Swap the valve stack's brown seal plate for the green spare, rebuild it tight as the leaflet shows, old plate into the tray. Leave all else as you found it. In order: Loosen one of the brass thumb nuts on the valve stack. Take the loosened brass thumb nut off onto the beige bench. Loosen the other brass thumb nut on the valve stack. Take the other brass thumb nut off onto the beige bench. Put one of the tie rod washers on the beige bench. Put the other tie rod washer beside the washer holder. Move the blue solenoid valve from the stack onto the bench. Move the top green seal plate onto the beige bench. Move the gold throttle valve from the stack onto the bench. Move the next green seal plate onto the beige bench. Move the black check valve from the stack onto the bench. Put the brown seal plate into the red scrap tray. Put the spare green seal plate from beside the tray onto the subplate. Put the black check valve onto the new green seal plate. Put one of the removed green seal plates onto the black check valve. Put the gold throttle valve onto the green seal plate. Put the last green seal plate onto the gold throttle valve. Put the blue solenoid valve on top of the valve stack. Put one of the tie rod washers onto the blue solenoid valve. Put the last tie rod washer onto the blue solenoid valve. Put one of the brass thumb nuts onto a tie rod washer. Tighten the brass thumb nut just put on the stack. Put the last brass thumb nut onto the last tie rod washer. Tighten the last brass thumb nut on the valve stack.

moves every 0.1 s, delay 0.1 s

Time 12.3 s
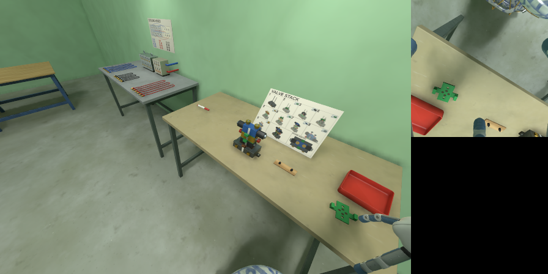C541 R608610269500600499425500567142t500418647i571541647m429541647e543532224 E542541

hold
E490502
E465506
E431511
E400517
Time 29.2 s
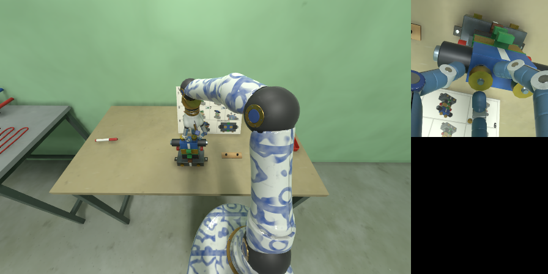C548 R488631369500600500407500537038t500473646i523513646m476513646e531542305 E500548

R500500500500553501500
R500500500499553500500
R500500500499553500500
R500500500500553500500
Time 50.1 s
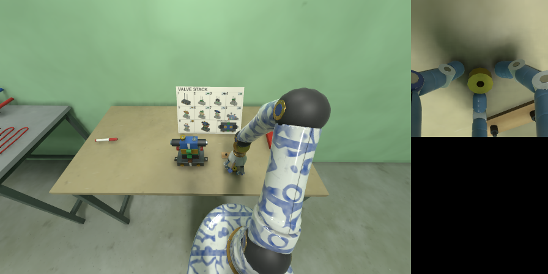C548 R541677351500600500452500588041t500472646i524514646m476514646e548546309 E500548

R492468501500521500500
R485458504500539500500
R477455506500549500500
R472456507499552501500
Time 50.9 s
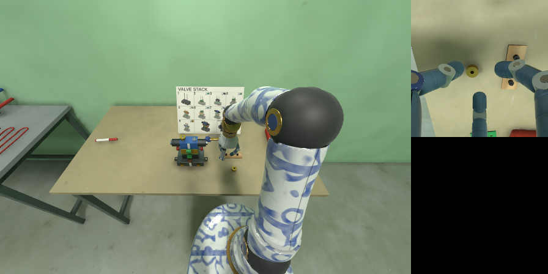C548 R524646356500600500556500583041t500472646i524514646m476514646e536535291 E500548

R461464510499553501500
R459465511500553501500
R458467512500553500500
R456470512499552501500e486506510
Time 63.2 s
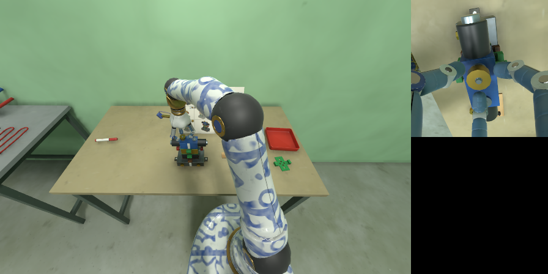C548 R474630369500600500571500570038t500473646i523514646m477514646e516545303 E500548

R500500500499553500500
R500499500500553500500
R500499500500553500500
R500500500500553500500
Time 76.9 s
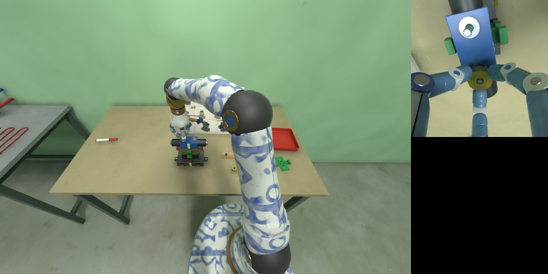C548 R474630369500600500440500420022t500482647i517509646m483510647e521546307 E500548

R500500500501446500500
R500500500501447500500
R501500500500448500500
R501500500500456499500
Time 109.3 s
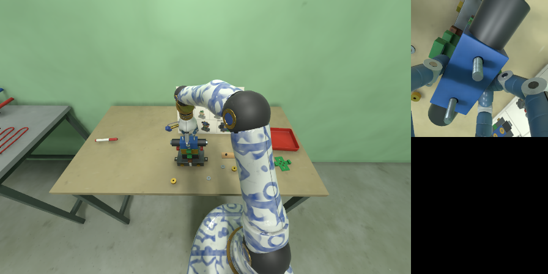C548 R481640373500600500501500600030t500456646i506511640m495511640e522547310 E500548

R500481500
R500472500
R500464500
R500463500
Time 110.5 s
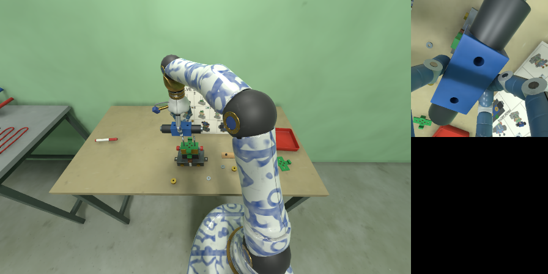C548 R473612369500600501501499600030t500456646i505512640m496512640e521543303 E500548

R461519474
R462522475
R463524476
R464525477
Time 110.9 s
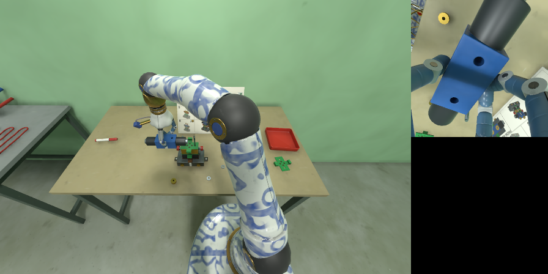C548 R456622359501600501501499600030t500456646i505512640m496512640e514545302 E500548

R466527477
R467529478499501501500
R469532479
R471534481
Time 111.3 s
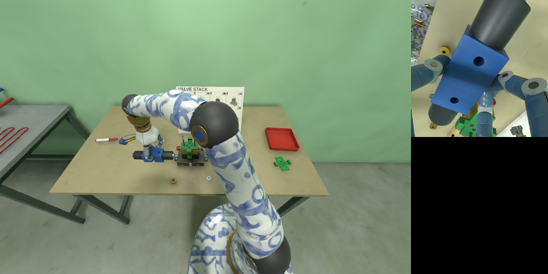C548 R441636349500600500502500600030t500456646i505511640m496512640e505549303 E500548

R473536483
R476538484
R481539487500500500500
R485537490
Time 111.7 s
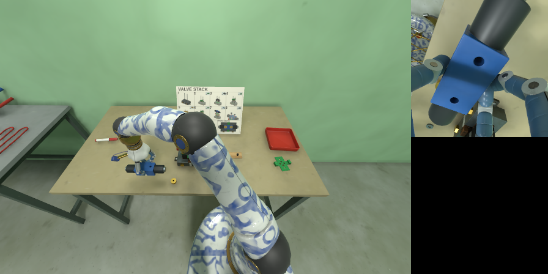C548 R430654342501600500502500600030t500456646i505511640m496512640e495557304 E500548

R490528493
R495518496
R499506499
R501499500
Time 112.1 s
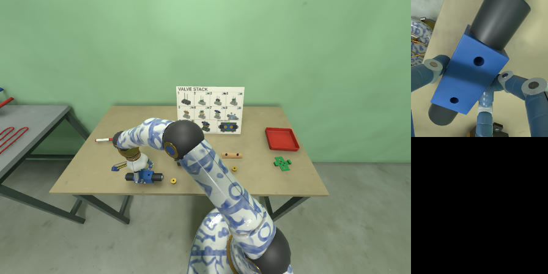C548 R425667339501600501502499600030t500456646i505512640m496512640e488564306 E500548

hold
hold
R501496500499500500500
hold
R501500499
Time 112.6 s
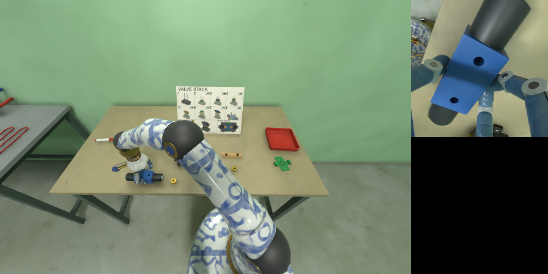C548 R426667340501600501502499600030t500456646i505512640m496512640e488564306 E500548

R501506498498500500500
R501509498497499500500
R501507500
R501505499
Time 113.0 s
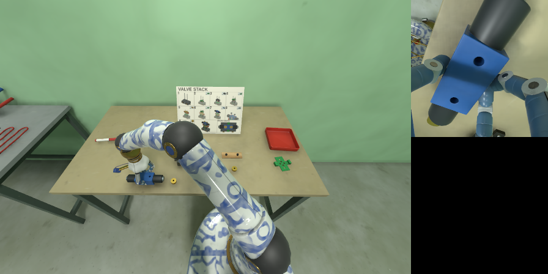C548 R426670339501600499502501600030t500456646i505512640m496512640e487566307 E500548

R501504499
R500502499
hold
hold
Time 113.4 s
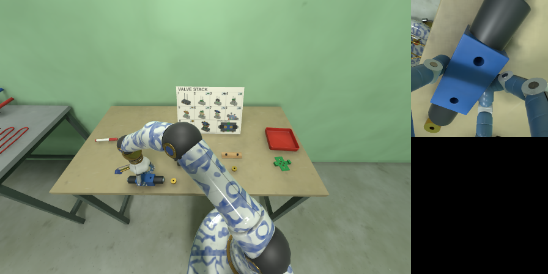C548 R426673339501600498501502600030t500456646i505511640m496512640e486567308 E500548

R500503500t500525493i484487487m515487488
Rt500501500i499500500m501500500
Rt500499500i501500500m499500500
Rt500499500i501501500m499501500
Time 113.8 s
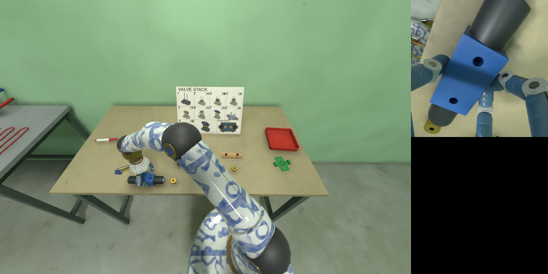C548 R425673339500600498501502600032t500455646i506512641m495512640e486567308 E500548

Rt500499500i501500500m499500500
Rt500499500i501501500m499501500
R501500500t500492500i515505503m485505503
Rt500485500i527512504m473512505
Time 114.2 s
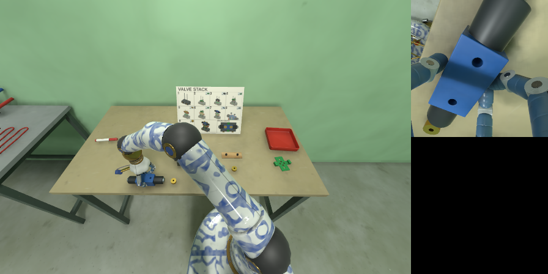C548 R426673339501600498501502600037t500452646i508513641m493513641e486568308 E500548

Rt500482500i534513504m465513505
Rt500490500i526510503m473510503
Rt500498500i516505501m483505501
Rt500503500i508502500
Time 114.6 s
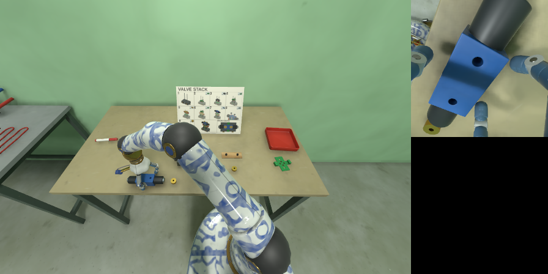C548 R426674339501600498501502600091t500436646i541526646m459526646e486568308 E500548

Rt500505500m496501500
Rt500505500
Rt500505500
Rt500505500
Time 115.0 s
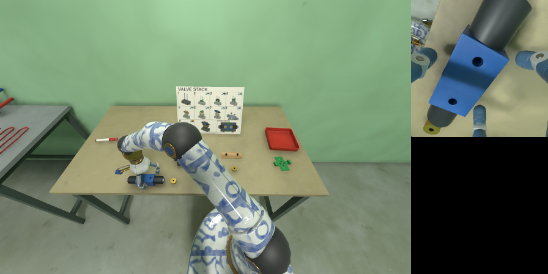C548 R426673339501600498501502600094t500441646i546527646m454527646e486568308 E500548

Rt500505500
R500495500
R500487500
R503474502500501501500t500505500i495497500m505497500
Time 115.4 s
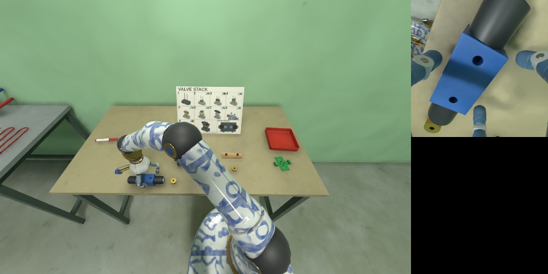C548 R426672339501600498501502600091t500446646i546527646m454527646e487567308 E500548

R507461505500503501500t500510500i490494500m510494500e517480497
R514455510499505502500t500512500i489494500m510494500
R522454515498507502500t500512500i490494500m510494500
R528456519498507502500t500512500i490494500m510494500
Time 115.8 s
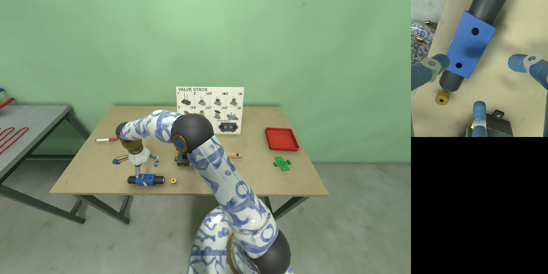C548 R430656342498600497507503600071t500456646i537522646m462522647e493560307 E500548

R531458522498507502500t500511500i490494500m510494500
R533461524498507502500t500511500i490494500m510494500
R534463524498507502500t500508500
R535465525497507502500t500503500i495497499m505497499
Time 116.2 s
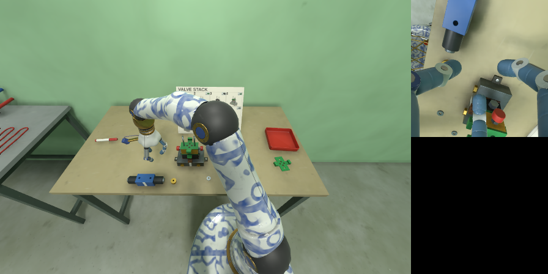C548 R443638352494600496517505598045t500470646i526515646m473515647e505551306 E500548

R536467526497507501500t500501500i499500500m501499500
R538469527497508501500i499500500m501499500
R539471528498508502500t500505498i494497498m507496498
R541476529498507502500t500501500i499499500m501499500
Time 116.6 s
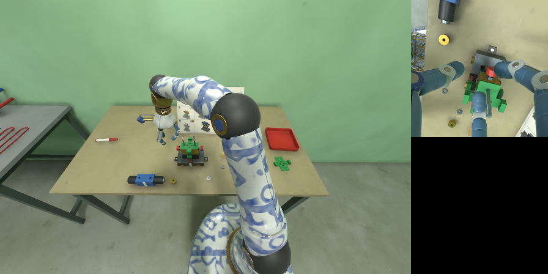C548 R459624363490599493528510595039t500472646i523514646m476513646e515546306 E500548

R542482531497507502500t500501500i498499500m502499500
R541494530497507502500t500505499i494496498m507497498
R539511528498507501500t500500501i502501501m499501501
R529525520498505501500t500504499i495497498m505497498
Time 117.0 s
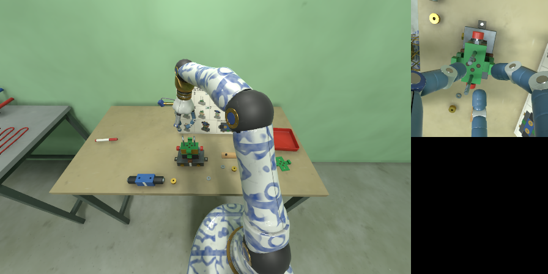C548 R477619375485598490538515591029t500476645i519511645m482511645e523547309 E500548

R514533510499503501500t500499502i503502502m496502502
R504536503t500500501
R500536501
R500532500
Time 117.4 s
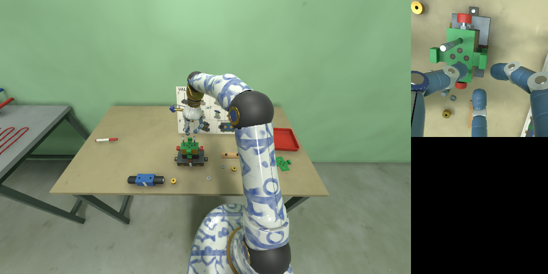C548 R482633380484598489541517590032t500476647i520512646m480512647e525550314 E500548

R500525500
R500519499
R500515500
R500510500
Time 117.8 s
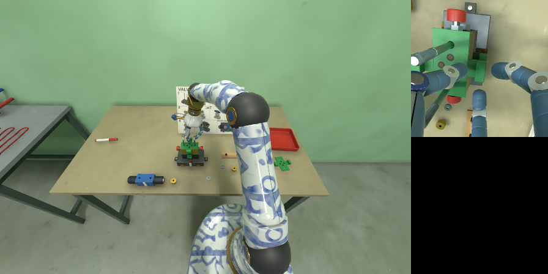C548 R482643379484598489541516590033t500476647i521512647m479512647e525553317 E500548

R500505499
hold
hold
Rt500506500i496497500m505497500
hold
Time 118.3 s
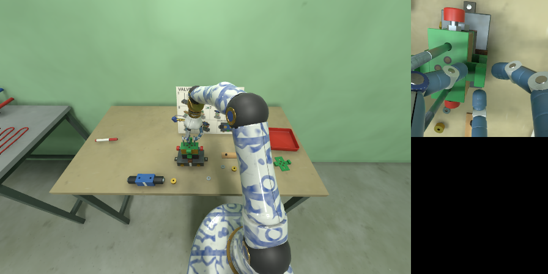C548 R482646379484598490541516590033t500476647i521512647m479512647e525553318 E500548

Ri496497500m505497500
Rt500506500i495497500m505497500
Rt500505500i495498500m505497500
Rt500505500i495498500m505497500
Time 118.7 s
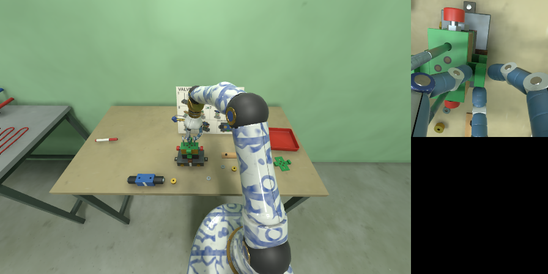C548 R482646379484598490541516590021t500482647i517509647m484509647e525553318 E500548

Rt500506500i495497500m506497500
Rt500504500i499499500m506497500
Rt500503499i496497498m504497498
Rt500508495i489493493m510494493
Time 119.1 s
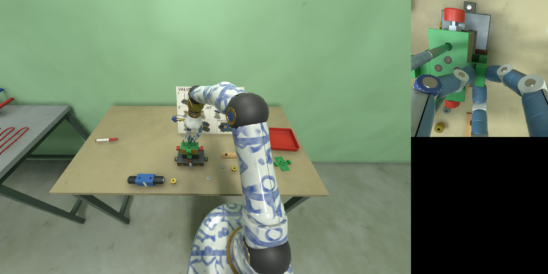C548 R482645379484598490541516590013t500487648i514508648m488507648e525553318 E500548

Rt500512493i483490490m515491489
Ri485491491
Rt500509495i489493493m511494493
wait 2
R500495500i490492494
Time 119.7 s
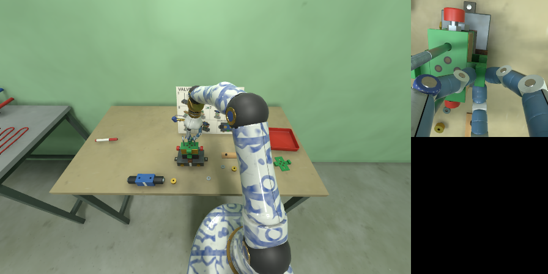C548 R482645379484598490541516590010t500488646i512508646m490506646e525553318 E500548

R500490501
R500482500
R500475500
R500471500t500511495i488492493m512493493
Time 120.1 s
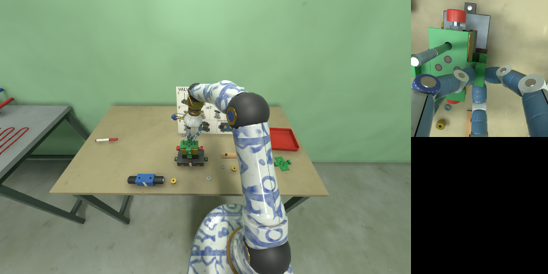C548 R482641379484598490541516590010t500487646i512507646m490506646e525552316 E500548

R500469500t500512494i487491492m513492492
R500468500t500513493i485490491m515491491
R501468500
R501469500m515492491
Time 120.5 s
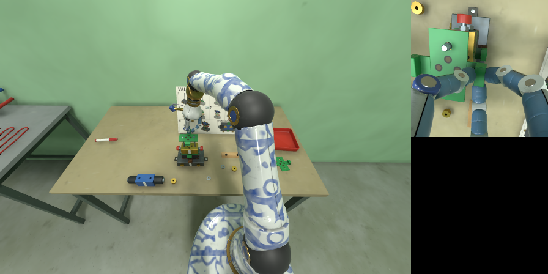C548 R482628379484598490541516590009t500487646i512507646m490506646e525549313 E500548

R504471500
R521482497t500512494i487490492m513493492
R539496495t500509496i490492495m509494495
R548509494
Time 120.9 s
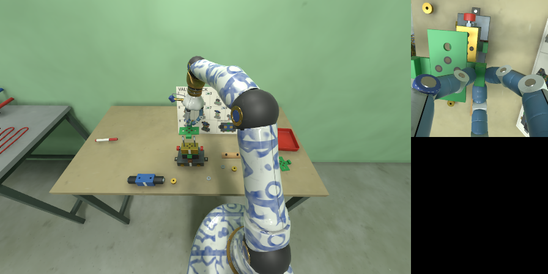C548 R486617379484598490541516590009t500488646i512507646m490506646e527547310 E500548

R549518495
R549523495499501499500t500511494i488491493m511493493e521495494
R548525494t500513493i487491491m513492492
R548526494t500514493i485490491m514491491
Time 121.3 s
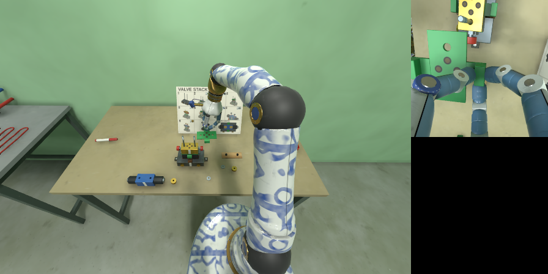C548 R507624376484598490542516589010t500487647i512507646m490506646e536543306 E500548

R546526494
R546527495
R546528495
R545529495
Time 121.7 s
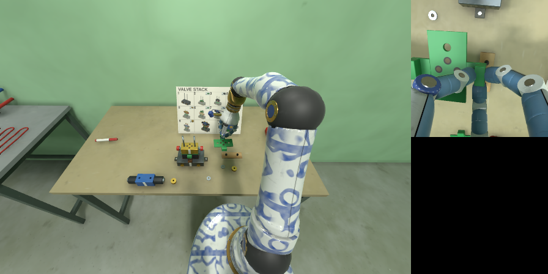C548 R527635374484598489542517589009t500488646i512507646m490506646e543543306 E500548

R545530495500501500500
R544531495
R544531495
R544532495
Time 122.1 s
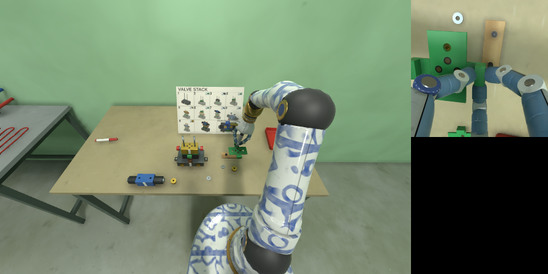C548 R546649371483598489543517589009t500488646i512507646m490506646e551546308 E500548

R542533495
R540533495500501499500
R537532495i486489491
R527525496
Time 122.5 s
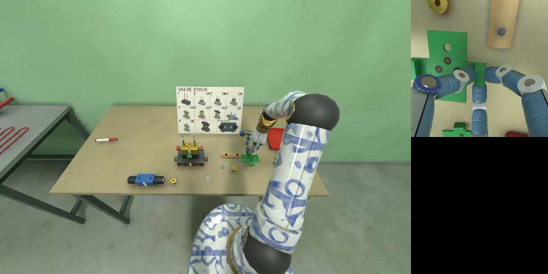C548 R564663369483598489543518589009t500488646i512507646m490506646e560552313 E500548

R516517498
R507508499
R502503500t500510495i491492494m508494495
hold
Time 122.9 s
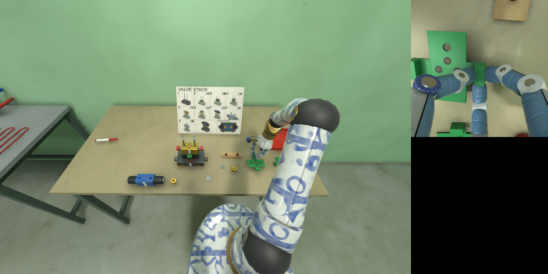C548 R572671368483598489543517588009t500487646i512507646m490506646e564556316 E500548

hold
R500506500499502500500
R501513500497504500500
R501514500497503501500
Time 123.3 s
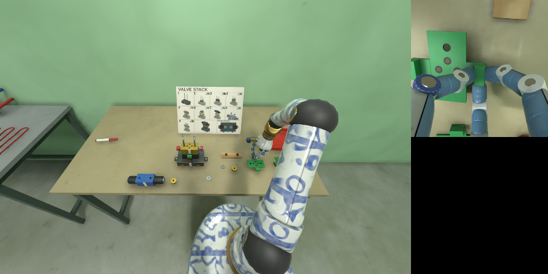C548 R573673368483598488545518587009t500487646i512507646m490506646e565557317 E500548

R500511500
R500508500500501500500
R500507500
R500504500
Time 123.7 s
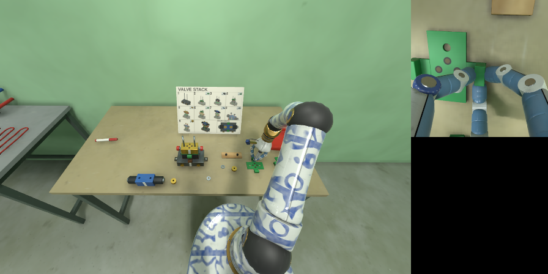C548 R573677368482598487547520586009t500487646i512507646m490505646e566561320 E500548

Rt501511494i489491493m509493494
Rt501513493i487490492m510492493
Rt501514493i485489491m512491493
Rt501511495i489492494m509493495
Rt500504498i496497498m503498498
Rt500499500i501500500m499500500
Rt500498500i501501500m499501500
Rt500498500i502501500m498501500
Rt500497500i502501500m497502500
Rt500494500i505503500m492505501
Rt500492501i507505501m490506502
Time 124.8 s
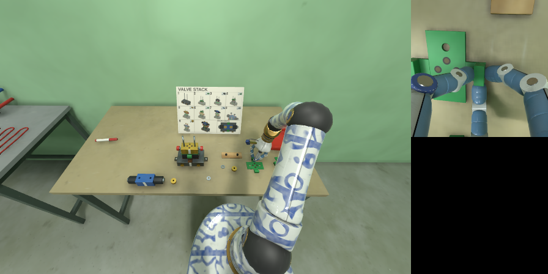C548 R573678368482598487547520586012t500485646i514507646m490506645e566561320 E500548

Rt500491501i508505501m489507502
Rt500493501i508506501m488507503
Rt500498500i507505501m488507503
Rt500502500i506504502m488507504
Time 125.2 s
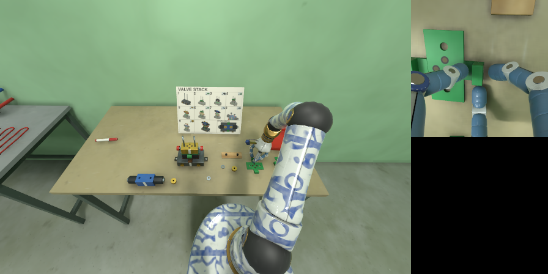C548 R573678368482598487547520586026t500476647i519510645m485508644e566561320 E500548

Ri504503502m489507505
Rm489507505
R500503500m489507506
R500502500i501502502m489508506
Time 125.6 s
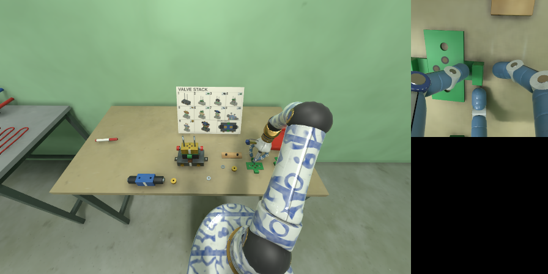C548 R573678368482598487547520586030t500478647i523513646m482510644e566561320 E500548

R500495500m489508506
R499485500499499500500t500495500i504503501m484511505
R490472500500497500500t500490500i506503499m481512502
R478461501501495499500t500485500i510505499m489506498
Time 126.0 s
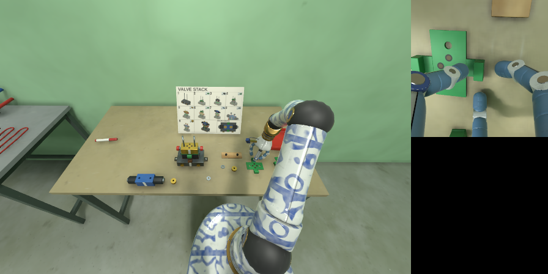C548 R572673368483598486546520586042t500476647i525515648m471518650e565559318 E500548

R467459502501493499500t500483500i513507499m493503497
R461462502501492499500t500482500i515508499m493503497
R457465502501493498500t500482500i516509500m490506499
R455468502500493498500t500486500m490506500
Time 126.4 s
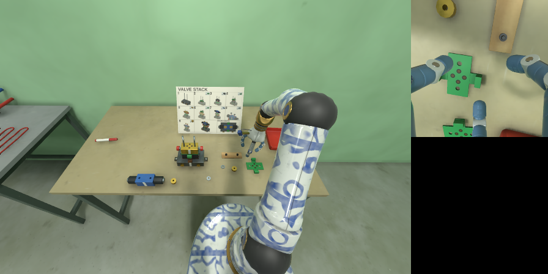C548 R558656369486598487538517591075t500455647i539523647m460523647e556549312 E500548

R453470503500493499500i507504500m493504500
R453471503500493499500
R452472502501493499500
R451474503501492499500
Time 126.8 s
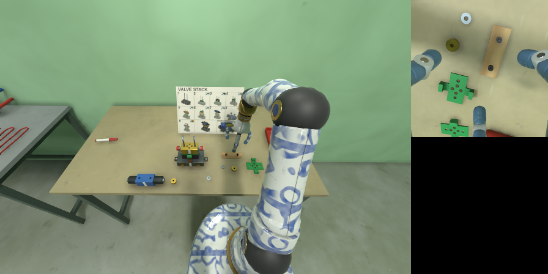C548 R538643370491599487528515595095t500444647i548528647m452528647e546544307 E500548

R451475503500492499500
R450476503500493499500
R450477502501493499500e486502502
R450479502501493499500
